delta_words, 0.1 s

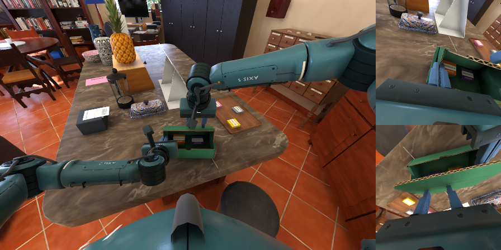R 32 357 385, 1 97 26, -100 0 1, 40. L -91 419 365, -1 46 89, 100 -7 5, 2. Base. Head 0 43. Camera 509, 0 68 73, 100 0 0

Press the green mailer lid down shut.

R right 1 down 2 near 1 tipaway 0 L left 2 down 3 away 1 tipnear 1 open 20 E501500
